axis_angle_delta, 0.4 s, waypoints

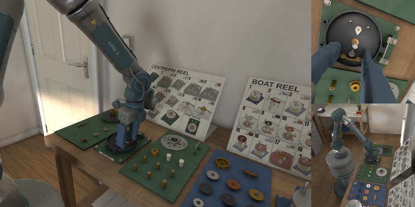R 224 -398 43, 17 1 -99, 58 -81 10, 50. Base. Camera -368 -244 431, 86 -35 -37, -35 -93 7

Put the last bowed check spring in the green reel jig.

position: 12.4 9.0 1.7; rotation: -0.96 0.27 0.09 0.1; gripper: 5.3
base: 0.0 0.0 0.0
